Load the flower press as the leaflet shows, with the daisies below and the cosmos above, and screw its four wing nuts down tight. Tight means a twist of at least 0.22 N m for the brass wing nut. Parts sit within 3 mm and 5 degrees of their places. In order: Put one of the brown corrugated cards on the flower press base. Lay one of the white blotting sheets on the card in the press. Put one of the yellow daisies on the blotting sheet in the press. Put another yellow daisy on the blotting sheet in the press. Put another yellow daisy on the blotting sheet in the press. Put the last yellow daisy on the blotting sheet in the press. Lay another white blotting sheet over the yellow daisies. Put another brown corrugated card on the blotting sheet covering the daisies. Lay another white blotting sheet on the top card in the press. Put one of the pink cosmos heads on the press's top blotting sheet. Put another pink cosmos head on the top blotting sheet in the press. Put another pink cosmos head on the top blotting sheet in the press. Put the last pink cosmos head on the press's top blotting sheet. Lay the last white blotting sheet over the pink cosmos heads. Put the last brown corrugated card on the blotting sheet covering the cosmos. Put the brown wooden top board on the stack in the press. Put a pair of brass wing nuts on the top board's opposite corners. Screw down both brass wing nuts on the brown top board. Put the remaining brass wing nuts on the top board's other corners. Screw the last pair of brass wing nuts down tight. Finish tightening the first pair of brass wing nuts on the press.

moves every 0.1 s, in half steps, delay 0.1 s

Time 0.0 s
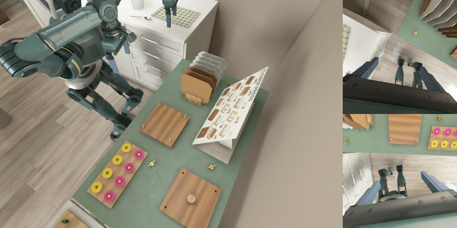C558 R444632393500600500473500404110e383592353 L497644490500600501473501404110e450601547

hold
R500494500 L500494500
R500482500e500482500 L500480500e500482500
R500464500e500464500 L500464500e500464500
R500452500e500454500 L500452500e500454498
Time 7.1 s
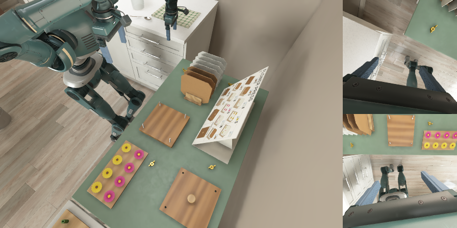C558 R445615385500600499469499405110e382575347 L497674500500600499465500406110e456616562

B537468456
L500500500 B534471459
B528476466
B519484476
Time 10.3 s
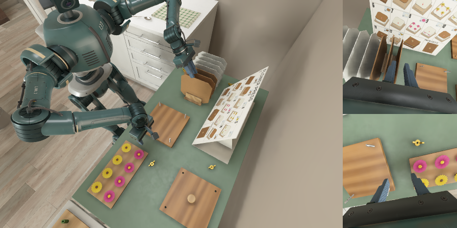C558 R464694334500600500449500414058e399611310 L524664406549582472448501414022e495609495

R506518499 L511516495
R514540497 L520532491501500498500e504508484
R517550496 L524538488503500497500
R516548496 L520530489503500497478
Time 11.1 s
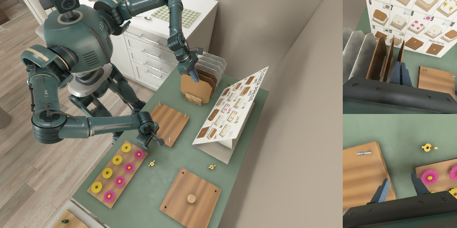C558 R469708333500600500449500414058e405618311 L529671403551582474449504414003e496611491

L498416499498500500500
R500498500 L495410497497500503500e487460507
L485430489487500507500
L475464482477500514500
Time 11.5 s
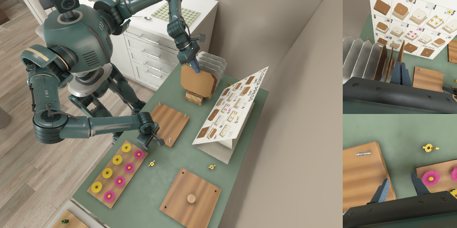C558 R469708333500600500449500414058e406619312 L528653403549582471449501414002e495605493

L469500477471500518500
L467524475470500518500
L465534476469500516500
L465534476469500516500
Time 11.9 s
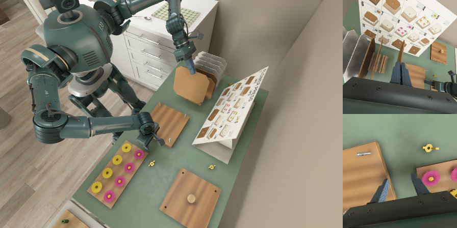C558 R469709333500600500449500414058e406619312 L521654398539580454450477416002e495608497

L465532476470500518500
L465532476468500519500e501534518
L465532476468500519500
L465530476470500518500
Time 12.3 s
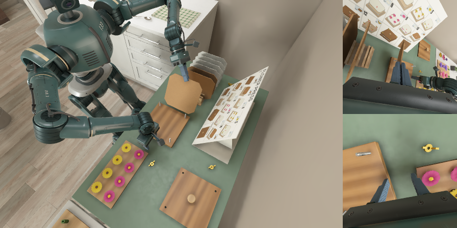C558 R469709333500600500449500414058e406619312 L513662392529572437455451425002e495616501

L465530476470500518500
L465532476470500518500
L465534476470500518500
L462538471469500516500
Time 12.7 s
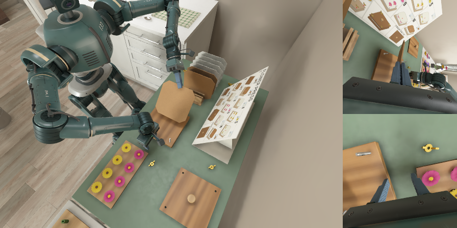C558 R469708333500600500449500414058e406619312 L505668387520559422464430438002e495626504

L459550459474500513500
L458558449484500508500
L467552453491500504500
L479538464
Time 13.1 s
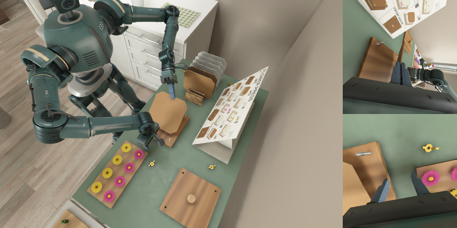C558 R469708333500600500449500414058e406619312 L496679378515547413470418450002e495642501

L489520482
L497506495
hold
hold
R500502498 L495512489500502500500
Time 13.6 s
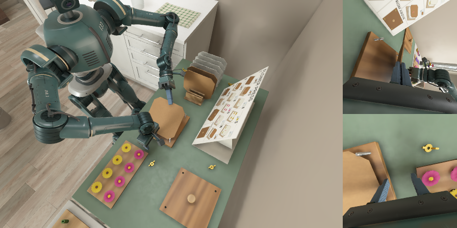C558 R469708333500600500449500414058e406619312 L494683374515546413470418451002e495649496

R500502498500498502500 L489520480500502500515
L492516484
R500500500
hold
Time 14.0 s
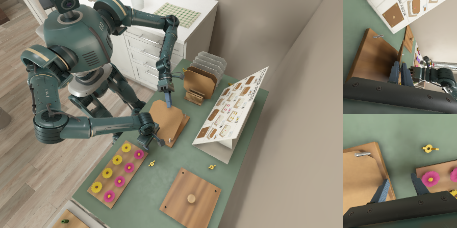C558 R469709333499600500450500414058e406619312 L493686371514546413470418452013e495652493

L501504504502500500500
L505520511507500496500e502488501
L511534518513500493500
L513544519516500490500
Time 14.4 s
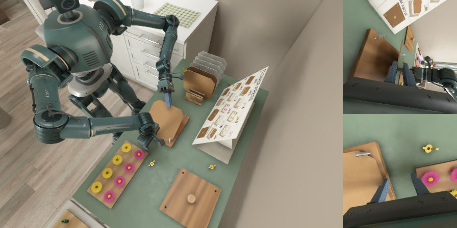C558 R469709333499600500450500414058e406619312 L493688372515548414469419450017e495651493

R500500502 L513548519518500489500
R502500501 L511550518520500489500
R502500501 L508548515518500491500
R500500502 L507540513515500492500
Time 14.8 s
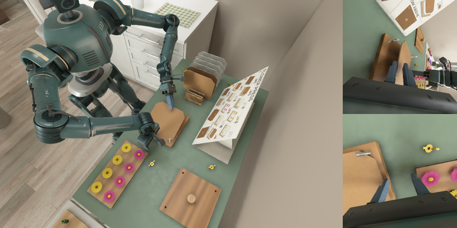C558 R469709333499600500450500414058e406619312 L496698377519558421463429440017e495650493

R500500502 L508532515513500493500
R501500504 L512516522507500496500
L515502527e501484520
L511498520
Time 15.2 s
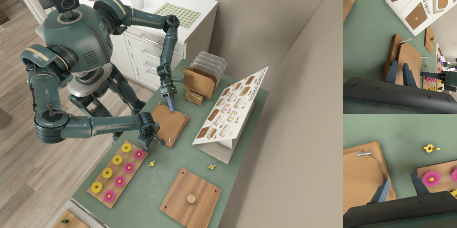C558 R469709334499600500450500414058e407619312 L498704380522563426459437434017e495651493

hold
hold
L502472510507500496500
L506442523515500492503
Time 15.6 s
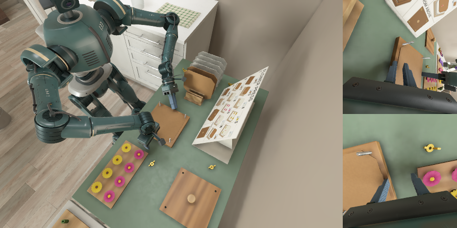C558 R469709334499600500450500414058e407619312 L499704383522563426460437434017e495649495

L506420533520500489500
L507412537523500486500e508416508
L510406539525500485500
L513406542526500487500
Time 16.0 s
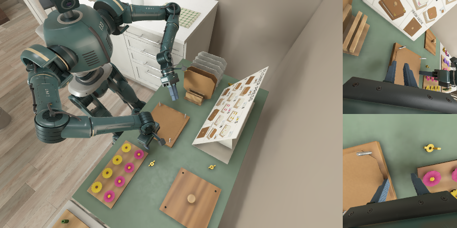C558 R469709334499600500450500414058e407619312 L501689389528570435455450426020e497635497

L523410550525500485500
L537420557527500485500
L556436564527500485500e485450529
L569454569527500485500e482458535
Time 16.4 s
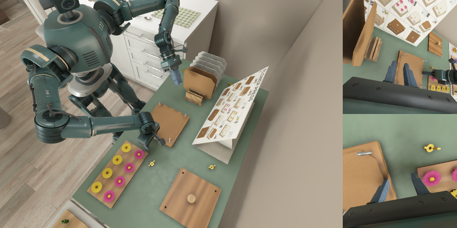C558 R469709334499600500450500414058e407619312 L506669400536578449451470419020e496620502

L578470571525500485500
L580482572524500488500
L582490572522500488500
L579498569518498489500
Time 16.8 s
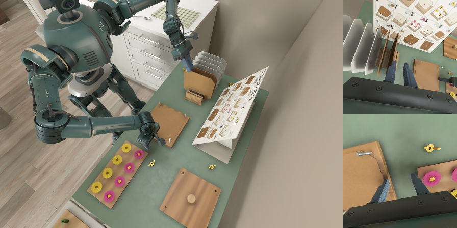C558 R469709334499600500450500414058e407619312 L522662415544582464448491415020e492614509

L563510554511498493500
L545518538505500497500e492506518
L523514519
L508504506
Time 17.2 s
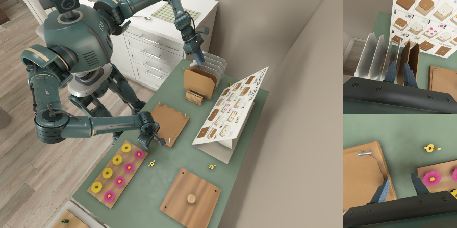C558 R469709334499600500450500414058e407619312 L536664427549582471448501415020e490616515

hold
hold
L509516494502500500500
L518532489503500497500
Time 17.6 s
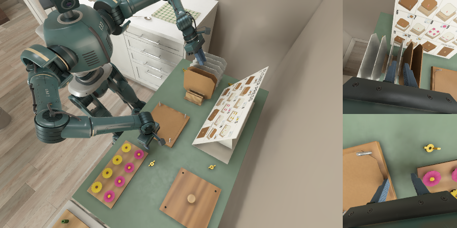C558 R469709334499600500450500414058e407619312 L537665428549582472448501415020e490616515

L520536489503498497500
L516528490
L509516494
hold
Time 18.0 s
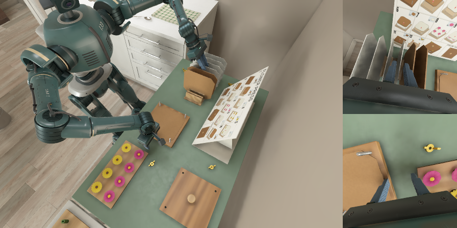C558 R469709334499600500450500414058e407619312 L541671425550582474449504414020e492618511

hold
L500498500500500500480
hold
L500500500
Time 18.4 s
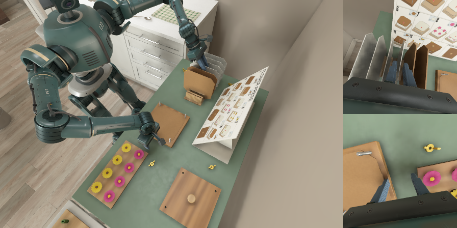C558 R469709334499600500450500414058e407619312 L541672425550582473449504414013e492618511

hold
L500494500
L500468500
L500434500
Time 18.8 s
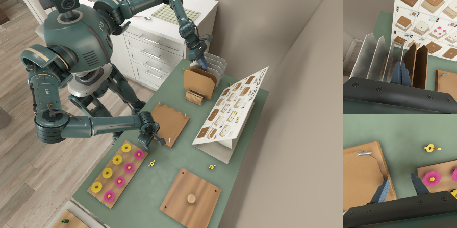C558 R469709334499600500450500414058e407619312 L541671425550582474449504414001e492618511

L498410500e493462498
L500396500
L500390498
L500390498
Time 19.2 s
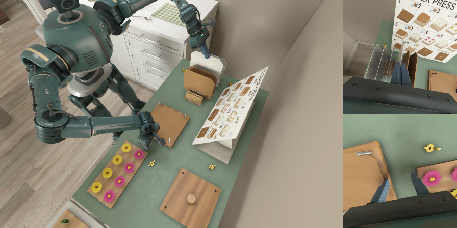C558 R469709334499600500450500414058e407619312 L542650425551582474449504414001e491611511

L500390500e492458485
L500394498e492456484
L488410485493500504500e494466483
L474434471484500510500e497478486
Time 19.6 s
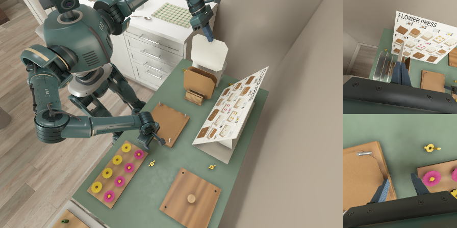C558 R469709334499600500450500414058e407619312 L541627425550582473449503414001e489602508

L462472456475500515500e501498496
L453506446470500518500e505514503
L448526443468500519500e506524509
L448528443466500519500e505526511
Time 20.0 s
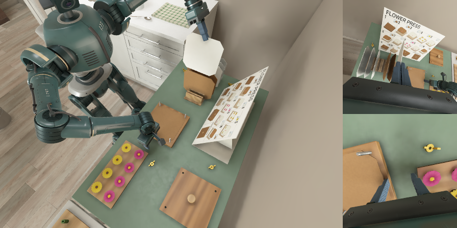C558 R469709334499600500450500414058e407619312 L532623415541581457450481416001e490601506

L446534443466500519500
L446544443466500519500
L447558445466500519500
L450570449468500519500
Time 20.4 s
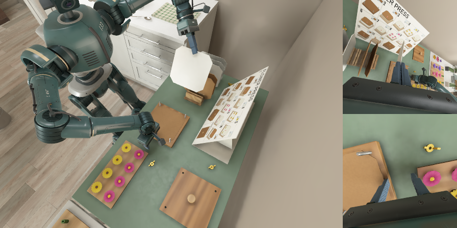C558 R469709334499600500450500414058e407619312 L521632402530572438455453424001e491607508

L453582452471502518500
L456588457473502515500e507546504
L457592461475500515500e507546502
L458594463477500514500
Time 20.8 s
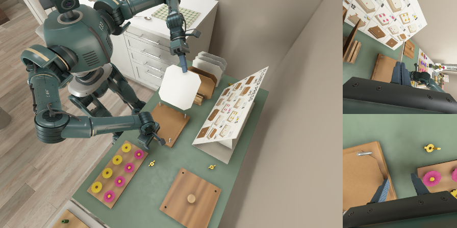C558 R469709334499600500450500414058e407619312 L510650392521560423462433437001e493618509

L460594463478500512500
L461592460480500511500
L460586455484500508500
L460580448489500505500
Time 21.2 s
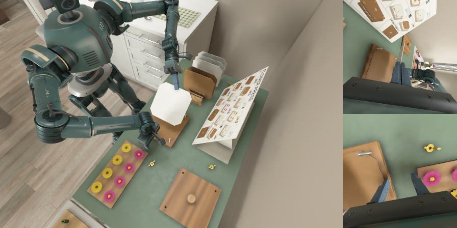C558 R469709334499600500450500414058e407619312 L501670384516550415469420448001e495632506

L467564453495500503500
L478546462
L488524478
hold
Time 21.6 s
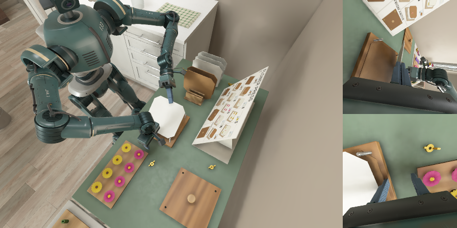C558 R469709334499600500450500414058e407619312 L494682374515547413471418451001e495648497

hold
hold
hold
R500500498 L494514493
R499500496498502500500 L491524488498500500517
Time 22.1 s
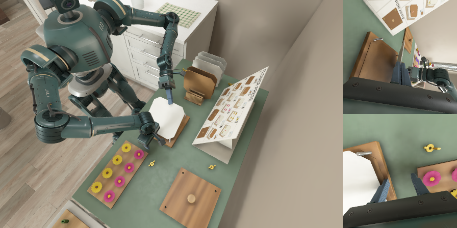C558 R469709334499600500450500414058e407619312 L494683374515547413470418451001e495649496

L493518489
R500500500500500500500 L499506496
hold
L500502502502500500500
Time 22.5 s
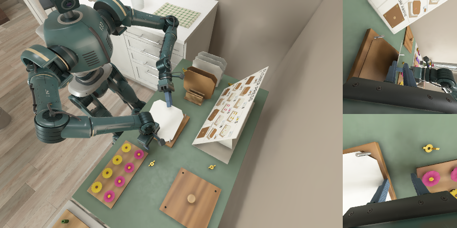C558 R469709333499600499449499414058e407619312 L493686372515546412471418452018e494653494

L504518509507500496500
L511536518513500493500e502488501
L514546521516500490500
L513546519518500489500
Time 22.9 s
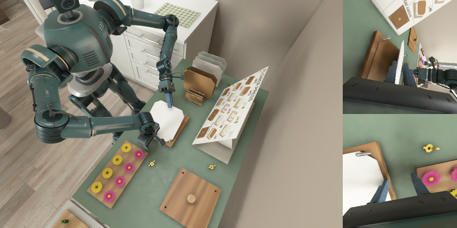C558 R469709333499600500449499414058e407619312 L495691375517551416468422447018e494652495

L508550516520500489500
L508548515518500489500
R500500502 L507540513516500492500
L508532515513500495500
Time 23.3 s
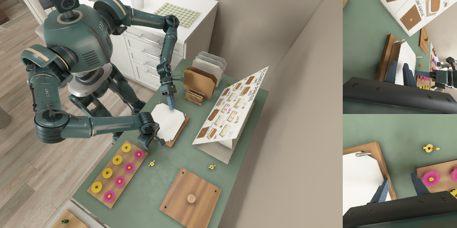C558 R469709333499600500449499414058e407619312 L497701379521560423461433437018e495652493

R500500502 L514516521507500496500
L515504527
L511498520
hold
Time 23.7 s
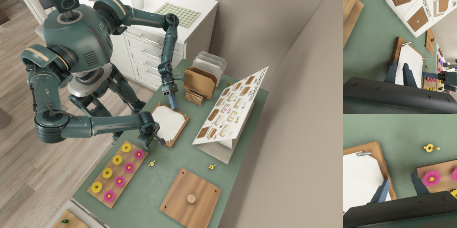C558 R469709334499600500449499414058e407619312 L499704383522563426460437434018e494651495

R500500500
hold
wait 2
R496482493 L502474510505500497500e509468502
R491462488 L503444522513500493500e512444507
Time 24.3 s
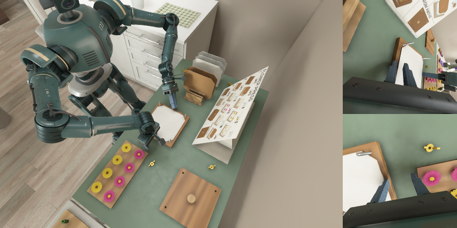C558 R469709334499600500449499414058e407619312 L500704383522563426460437434018e494650496

R472452487 L505422530520500489500e512430507
R451456488 L506414533523500486503e510424506
R431478487 L509410537523500486500e505424511
R417500484e417514467 L512408540524500488504e499424513
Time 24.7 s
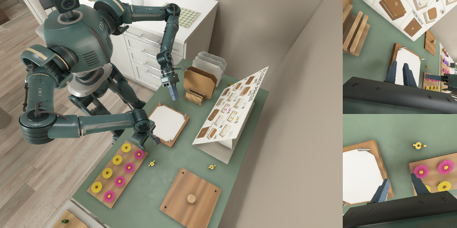C558 R463700331499600500449499414058e399614309 L501689389528570434456449427018e497636498

R414512485e412524471 L520414546526500487500e498428517
R417516484500500500500e416524478 L532422552525500485500e491436521
R435514488 L547436562525500485500
R452512491 L559452572524500488500
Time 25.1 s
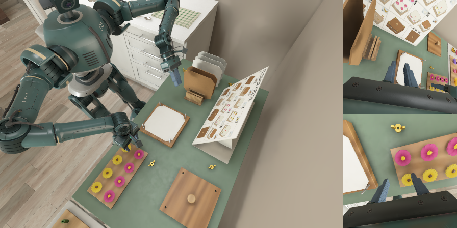C558 R445701328500600500449500414058e381618303 L506670399536577447451467419022e496621502

R476506496 L570470573522500488500
R494502500 L574482572520500489500
R500500500 L576490573518500489500e481494540
L576490573516500490500e482494534
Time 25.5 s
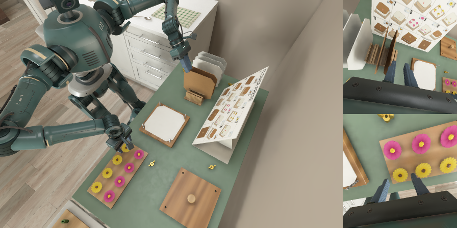C558 R439703327500600500449500414058e374619302 L520663415543581460449486415022e492617511

L574494572516500492500e484502533
L571502569515500492500e486504526
L557512554511500493500
L540518537
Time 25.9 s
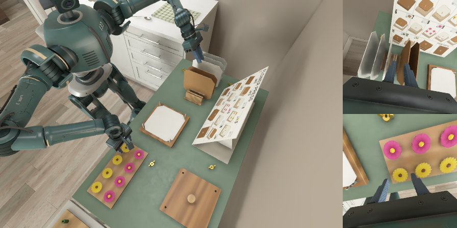C558 R439703327500600500449500414058e374619302 L536662430548582470448499415022e488617518

L521514517
L507506504500498500500
L500500500
hold
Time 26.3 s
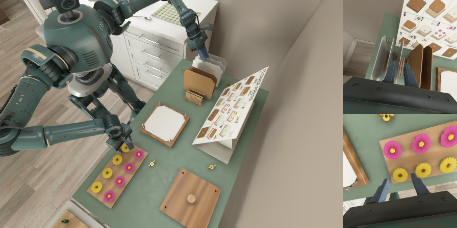C558 R439703327500600500449500414058e374619302 L542665435549582471448501415022e488618520

hold
hold
R500514500500506500500e500514498
R498528500500512500500e501526498
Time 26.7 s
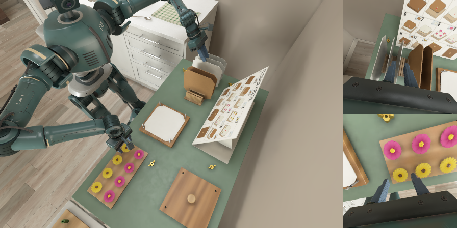C558 R439703327500600500449500414058e374619302 L541665435549582472448501414022e488618520

R498534499500514502500
R500526498500510502500
R500514500500506500500
hold
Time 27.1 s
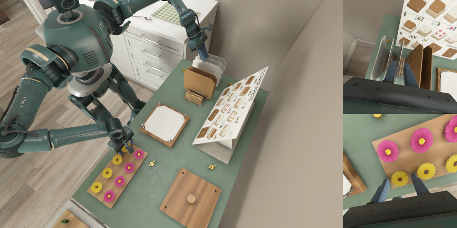C558 R439709327499600500442499419058e376623302 L541665435549582472448501414022e488618520

hold
R500500500500500500484
hold
hold
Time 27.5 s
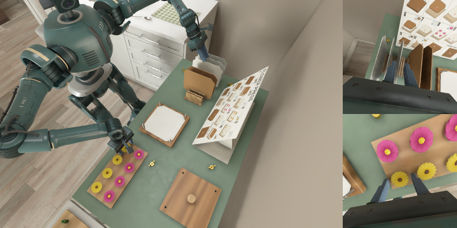C558 R439709327499600500441499419054e375624302 L541665435549582472448501414022e488618520

hold
R500496500
R505470503500498500500
R515442509500496500496
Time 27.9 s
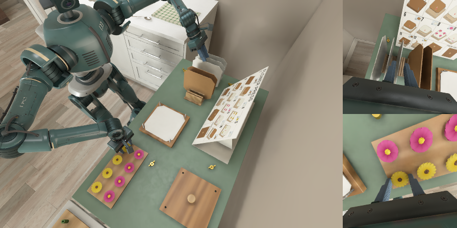C558 R439708327499600500441499419045e375623302 L541665435549582472448501414022e488618520

R533430523500494500500
R552436534500494500500
R573458545500496500500
R586484553e598482527
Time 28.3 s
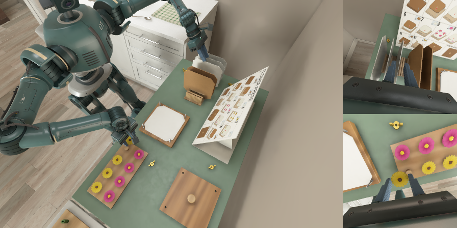C558 R448694332500600500444499417045e380619303 L541664435549582472448501414022e488618520

R589498556500498500500e602490534
R589500556500496498500e595494540
R589500556
R590498555501498498500
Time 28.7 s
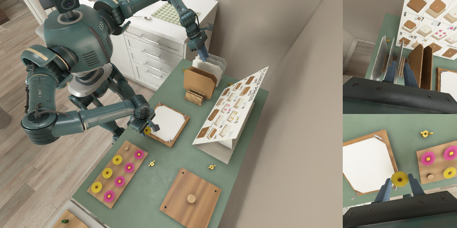C558 R467694344499600499446499416045e402616310 L541665435549582472448502414022e488618520

R590498555500496500500
R590498555500496500500
R589500556
R586504554500498498500
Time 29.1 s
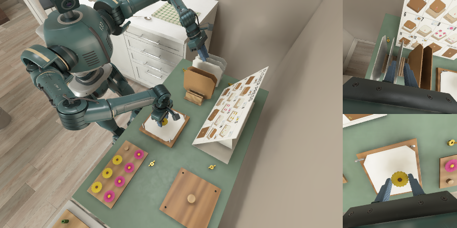C558 R487693356499600500448499415045e421618322 L541664435549582472448502414022e488618520

R576524547500496498500
R563544536
R535554518
R512552505
